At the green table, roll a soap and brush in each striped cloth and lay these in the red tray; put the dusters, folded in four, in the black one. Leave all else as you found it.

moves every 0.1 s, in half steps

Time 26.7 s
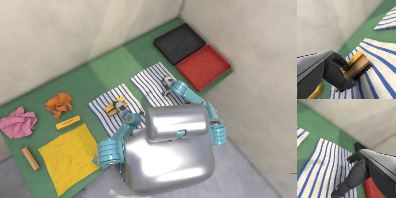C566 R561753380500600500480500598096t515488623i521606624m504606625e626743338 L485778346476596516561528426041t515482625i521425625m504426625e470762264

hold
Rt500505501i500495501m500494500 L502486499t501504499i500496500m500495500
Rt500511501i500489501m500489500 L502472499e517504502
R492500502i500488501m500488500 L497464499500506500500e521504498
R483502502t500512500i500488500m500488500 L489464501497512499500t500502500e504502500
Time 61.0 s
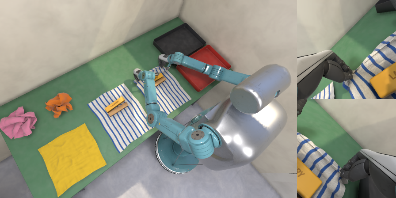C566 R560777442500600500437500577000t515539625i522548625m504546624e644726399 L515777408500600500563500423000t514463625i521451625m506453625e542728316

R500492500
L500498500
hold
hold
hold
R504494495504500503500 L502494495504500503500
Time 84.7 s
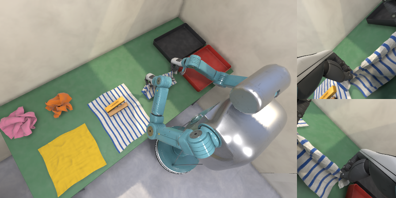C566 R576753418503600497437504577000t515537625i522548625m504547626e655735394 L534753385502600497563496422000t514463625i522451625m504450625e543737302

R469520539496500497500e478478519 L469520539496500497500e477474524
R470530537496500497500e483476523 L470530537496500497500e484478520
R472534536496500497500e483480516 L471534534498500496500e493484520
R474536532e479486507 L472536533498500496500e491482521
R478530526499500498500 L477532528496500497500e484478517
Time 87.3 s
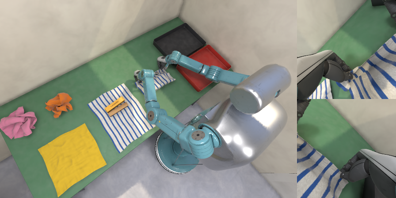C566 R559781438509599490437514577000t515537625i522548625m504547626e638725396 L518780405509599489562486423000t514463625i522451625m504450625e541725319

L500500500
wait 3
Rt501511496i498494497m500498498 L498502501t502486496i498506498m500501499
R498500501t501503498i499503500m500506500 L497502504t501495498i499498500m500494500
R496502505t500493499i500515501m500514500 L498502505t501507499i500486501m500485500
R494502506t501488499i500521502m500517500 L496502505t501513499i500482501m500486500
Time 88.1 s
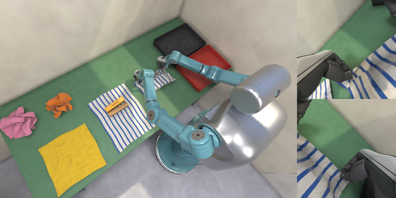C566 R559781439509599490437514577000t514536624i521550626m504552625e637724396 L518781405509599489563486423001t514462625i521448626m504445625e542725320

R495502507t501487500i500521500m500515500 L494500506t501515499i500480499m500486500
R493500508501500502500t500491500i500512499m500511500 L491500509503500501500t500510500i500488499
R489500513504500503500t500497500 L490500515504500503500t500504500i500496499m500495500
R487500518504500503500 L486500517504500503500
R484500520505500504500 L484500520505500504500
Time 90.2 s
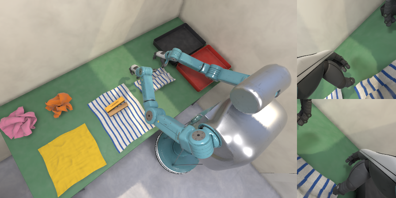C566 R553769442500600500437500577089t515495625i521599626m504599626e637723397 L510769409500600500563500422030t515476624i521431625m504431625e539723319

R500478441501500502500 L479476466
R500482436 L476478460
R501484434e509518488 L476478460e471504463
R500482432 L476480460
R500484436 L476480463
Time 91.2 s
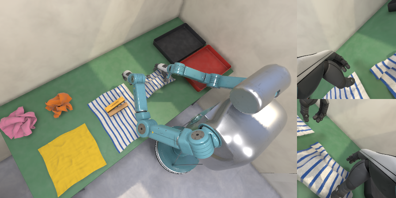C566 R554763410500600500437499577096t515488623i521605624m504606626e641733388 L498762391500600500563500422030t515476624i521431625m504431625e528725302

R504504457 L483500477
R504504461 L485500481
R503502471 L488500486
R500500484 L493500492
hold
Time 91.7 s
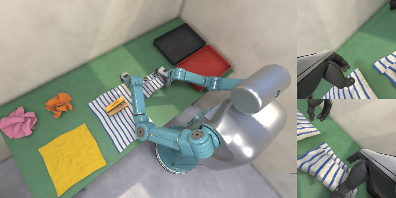C566 R555764402500600500437500577096t515488623i521605624m504606626e642736384 L495762387500600500563500422030t515476624i521431625m504431625e527726298

L500500500
hold
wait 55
R500504500
R498514501
R498526501
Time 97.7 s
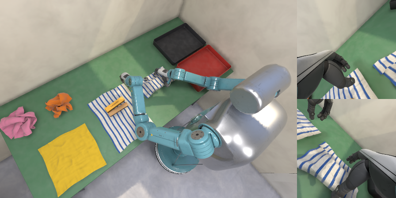C566 R555765403500600500437500577096t515488623i521605624m504606626e642736384 L495762387500600500563500422030t515476624i521431625m504431625e527726298

R496538500
R493546499
R496544500
R498540501
R498536501
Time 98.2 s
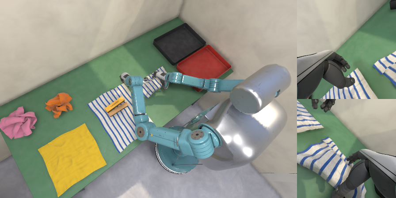C566 R554777403500600500437500577096t515488623i521605624m504606626e643738382 L495762387500600500563500422030t515476624i521431625m504431625e527726298

R500532500
R500526500
R500520500e502500504
R499510498
hold
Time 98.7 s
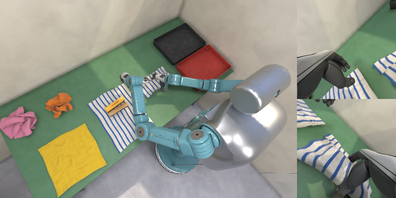C566 R554782403500600500437500577096t515488623i521605624m504606626e643738381 L495762387500600500563500422030t515476624i521431625m504431625e527726298

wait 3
Rt500507501i500494501m500497499
Rt500509501i500492501m500495499
Rt500509501i500493501m500496500
Rt500506500i500495500m500494500
Rt500506500i500495500m500494500
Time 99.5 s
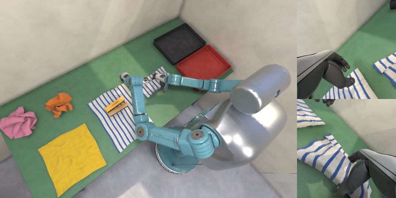C566 R554782403500600500437500577084t515499624i521596626m504600625e643738381 L495762387500600500563500422030t515476624i521431625m504431625e527726298

Rt500506500m500495500
Rt500506500i500495500m500495500
Rt500507500i500495500m500494500
Rt500506500i500495500
Rt500505500i500495500m500495500
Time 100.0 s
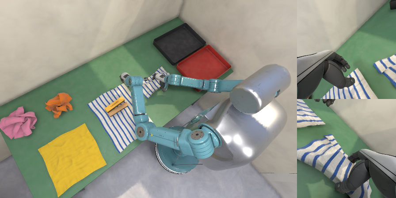C566 R554782403500600500437500577069t515507624i521590625m504592625e643738381 L495762387500600500563500422030t515476624i521431625m504431625e527726298

Rt500505500i500495500m500495500
Ri500495500m500495500
Rt500501500i500499500m500495500
Rm500495500
Rt500501500m500495500
Rm500495500
hold
Rt500507500i500496500m500498500
Rt501519499i499489500m500495499
Rt501530497i499482499m500491499
Rt502533496i499479499m500489499
hold
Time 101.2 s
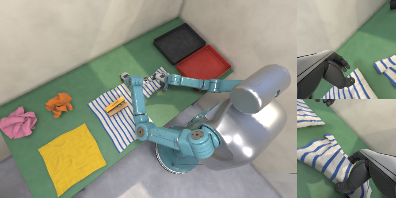C566 R554782403500600500437500577067t515506624i521588625m504588625e643738381 L495762387500600500563500422030t515476624i521431625m504431625e527726298

hold
R499494503
R499488503
R497480504
R497476504
R496472502
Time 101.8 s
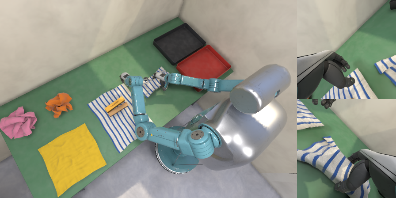C566 R553779403500600500437500577067t515506625i521588626m504588626e643737382 L495762387500600500563500422030t515476624i521431625m504431625e527726298

R496472502
R496478502
R499484503
R498490501
hold
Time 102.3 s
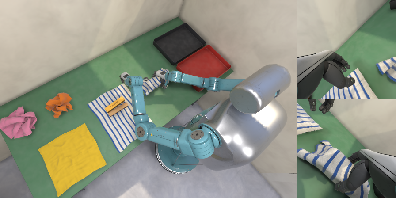C566 R553774404500600500437500577067t515506625i521588626m504588626e642736383 L495762387500600500563500422030t515476624i521431625m504431625e527726298

hold
hold
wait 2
R501486502
R501470502
R501456502
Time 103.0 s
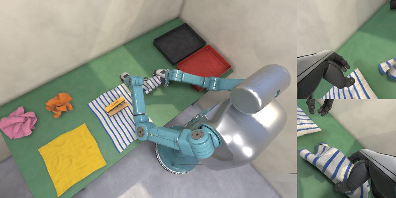C566 R553771404500600500437500577067t515506625i521588626m504588626e641736384 L495762387500600500563500422030t515476624i521431625m504431625e527726298

R502448499
R504444498
R506444499
R512446498
R520448496
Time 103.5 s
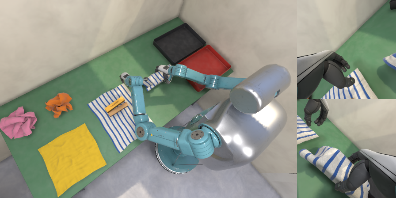C566 R554757404499600500437500577067t515506625i521588626m504588626e639734386 L495762387500600500563500422030t515476624i521431625m504431625e527726298

R524450494e505492518
R524452494e506486528
R522460495e506480533
R518470495e505480531
R508482498e502486520
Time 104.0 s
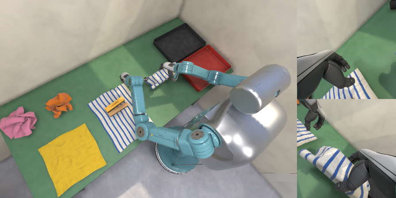C566 R561746402500600500437500577067t515506625i521588626m504588626e641730393 L495762387500600500563500422030t515476624i521431625m504431625e527726298

R502494499
hold
hold
hold
R500498500
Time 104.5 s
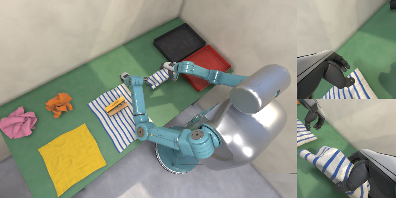C566 R561745402500600500437500577067t515506625i521588626m504588626e641730393 L495762387500600500563500422030t515476624i521431625m504431625e527726298

hold
hold
hold
hold
hold
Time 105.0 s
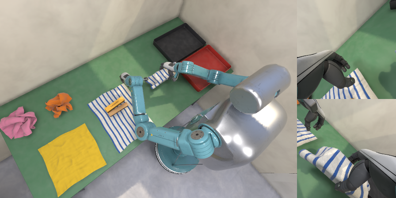C566 R561745402500600500437500577067t515506625i521588626m504588626e641730393 L495762387500600500563500422030t515476624i521431625m504431625e527726298

hold
hold
R517498507e517498514
R537498514e535500522
R556498520e551506523
R567500523
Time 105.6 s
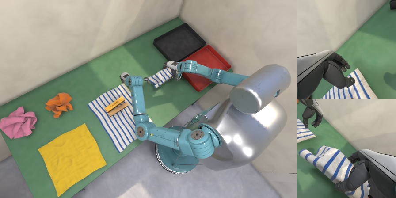C566 R567745405499600500437500577067t515506625i521588626m504588626e648730397 L495762387500600500563500422030t515476624i521431625m504431625e527726298

R571500526
R571498526
R572498527
R573498526
R572498525
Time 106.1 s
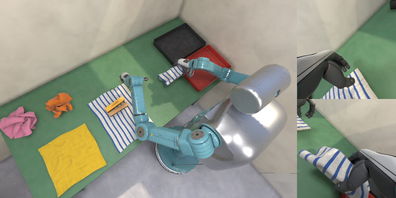C566 R587745412499600500437500577067t515506625i521588626m504588626e666732401 L495762387500600500563500422030t515476624i521431625m504431625e527726298

R571498526
R571500526
R572500527
R572498527e581478506
R570498528
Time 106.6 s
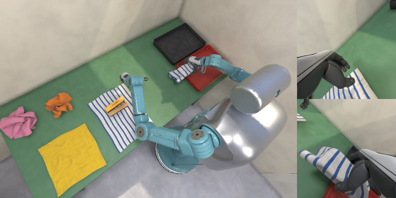C566 R604745418499600500437500577067t515506625i521588626m504588626e688730402 L495762387500600500563500422030t515476624i521431625m504431625e527726298

R569502531
R568504534
R566502535
R567502536
R567502536
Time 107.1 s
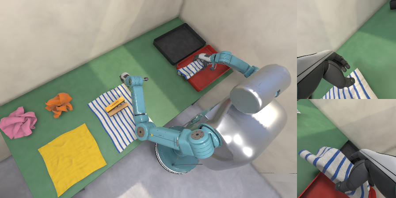C566 R624746428499600500437500577067t515506625i521588626m504588626e709720400 L495762387500600500563500422030t515476624i521431625m504431625e527726298

R567504536
R567504536
R567502536
R566502535
R564502534
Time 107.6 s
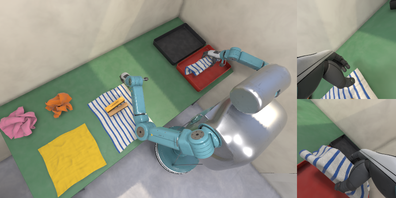C566 R642747437499600500437500577067t515506625i521588626m504588626e727705395 L495762387500600500563500422030t515476624i521431625m504431625e527726298

R555502530501502497500
R542500523
R523498513
R509498504
hold
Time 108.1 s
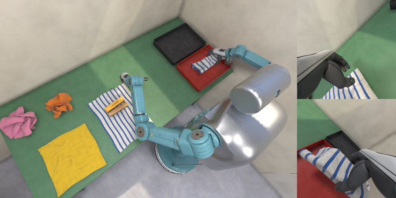C566 R652748442500600500437500578067t515506625i521588626m504588626e732703390 L495762387500600500563500422030t515476624i521431625m504431625e527726298

hold
hold
hold
hold
hold
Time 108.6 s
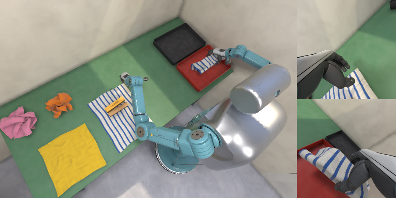C566 R652748442501600500437500578067t515506625i521588626m504588626e732703390 L495762387500600500563500422030t515476624i521431625m504431625e527726298

hold
hold
hold
hold
hold
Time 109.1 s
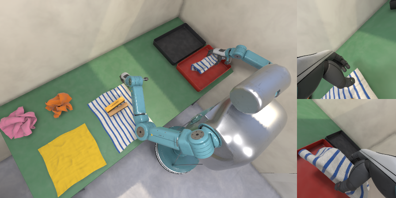C566 R652748442501600500437500578067t515506625i521588626m504588626e732703390 L495762387500600500563500422030t515476624i521431625m504431625e527726298

hold
R500498500501498502500
hold
R500500500500500500500
hold
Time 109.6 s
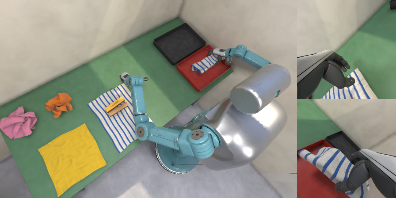C566 R652748442500600500437500577067t515506625i521588626m504588626e732703390 L495762387500600500563500422030t515476624i521431625m504431625e527726298

hold
hold
hold
hold
hold
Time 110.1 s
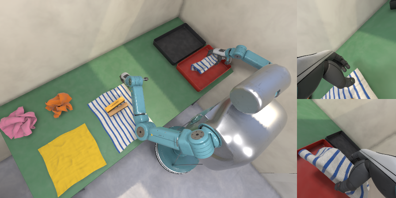C566 R652748442500600500437500577067t515506625i521588626m504588626e732703390 L495762387500600500563500422030t515476624i521431625m504431625e527726298

hold
hold
hold
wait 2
R503508501
R504518500
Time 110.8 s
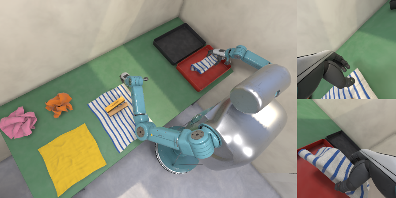C566 R652749443500600500437500577067t515506625i521588626m504588626e732704390 L495762387500600500563500422030t515476624i521431625m504431625e527725298

R509530500
R512536501
R511538503
R506536506
R498530508
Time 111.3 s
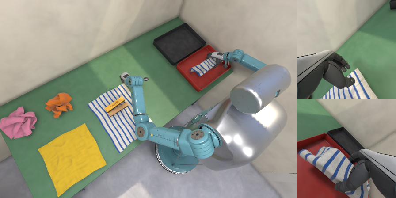C566 R654759443500600500437500577067t515506625i521588626m504588626e732707387 L495762387500600500563500422030t515476624i521431625m504431625e527726298

R493526513
R490526515
R487526514
R485524515
R486520517
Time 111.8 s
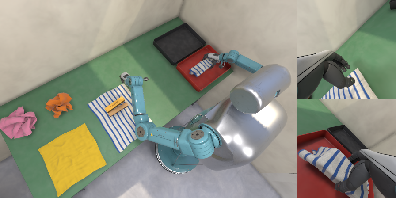C566 R651766447500600500437500577067t515506625i521588626m504588626e728711389 L495762387500600500563500422030t515476624i521431625m504431625e527726298

R484520517
R484520517
R485520519
R487520518
R484520517
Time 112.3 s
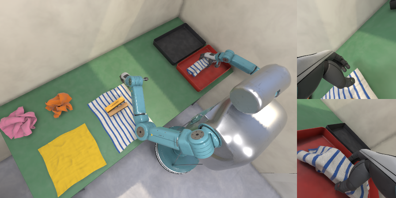C566 R647772452500600500437500577067t515506625i521588626m504588626e722716392 L495762387500600500563500422030t515476624i521431625m504431625e527725298

R484520517
R484520520
R484518520
R484516520
R484516520
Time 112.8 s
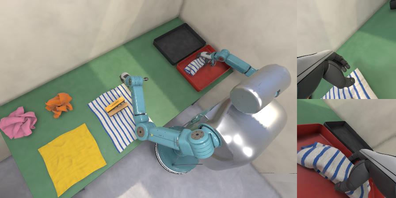C566 R643777458500600500437500577067t515506625i521588626m504588626e715721394 L495762387500600500563500422030t515476624i521431625m504431625e527726298

R484516517
R488512516
R491510512
R495508507
hold
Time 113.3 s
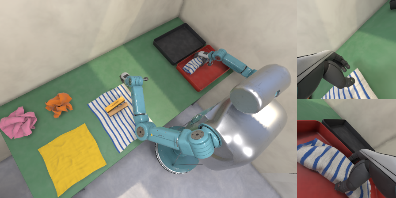C566 R640781461500600500437500577067t515506625i521588626m504588626e710724395 L495762387500600500563500422030t515476624i521431625m504431625e527725298

R500500500
hold
hold
R500500500
hold
R500502500
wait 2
R500502500t502532495i500480498
Rt501523498i500487500m501493499
Rt500505501i500499501m500501500
Rt500493500i500507500m500507500
Rt500491500i500508500m500508500
Rt500490499i500508499
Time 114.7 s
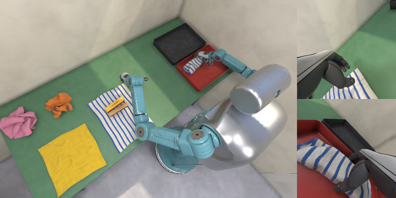C566 R640781461500600500437500577072t515504625i521591626m504592626e710725395 L495762387500600500563500422030t515476624i521431625m504431625e527726298

Rt500495499i500503499
Rt500499500m500500499
Rm500499500
hold
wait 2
R500488500
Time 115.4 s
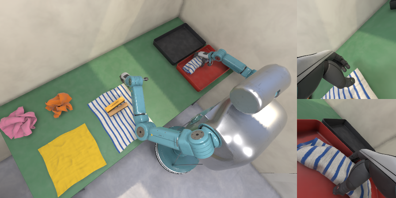C566 R640781461500600500437500577083t515498625i521596625m504596626e710725395 L495762387500600500563500422030t515476624i521431625m504431625e527726298

R500474500
R502462499
R501454497
R501450497
R495452496
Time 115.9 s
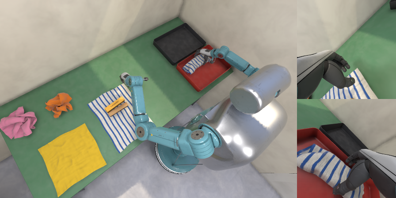C566 R640772461500600501437500577083t515498625i521596625m504595626e713721397 L495762387500600500563500422030t515476624i521431625m504431625e527726298

R490454494
R481456490
R475458488
R474464485
R477470487
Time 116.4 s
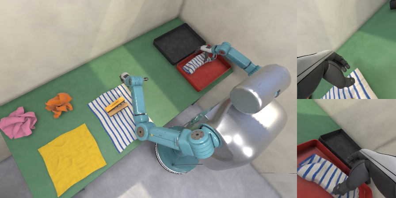C566 R635760458500600501437500577083t515498625i521596625m504595626e712719400 L495762387500600500563500422030t515476624i521431625m504431625e527726298

R484478491
R490488494
R496496497
hold
hold
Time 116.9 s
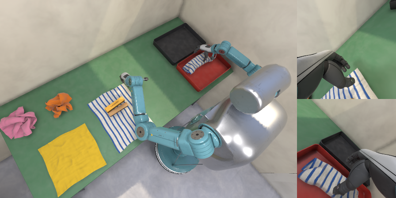C566 R633756456500600500437500577083t515498625i521596625m504595626e710719401 L495762387500600500563500422030t515476624i521431625m504431625e527726298

R477500494t500505500i500493501m500495500 L505502504t500503500i500496500m500497500
R453502489t500510500i500487501m500489500 L508504511
R432502484t500511500i500487500m500488500 L511506517m500497500
R419502480t500510500i500490500m500488500 L515508519
R413502479t500510500i500490500m500488500 L516508521
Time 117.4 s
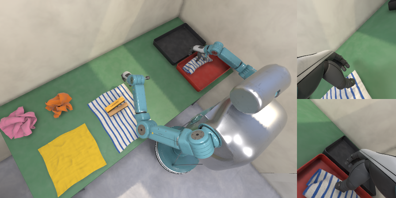C566 R617757452500600500437500577057t515510625i521581626m504582626e699724403 L498763391500600500563500422037t515479624i521427625m504427625e528726301

R412502477t500510500i500495500m500490500 L516508521
R412502477t500510500i500495500m500494500 L516508521
R411502478t500501499i500497499m500498499 L516508521
R412502479t501509498i500489498m500495498 L517508523
R414504480t500502500i500497500m500499500 L517508523
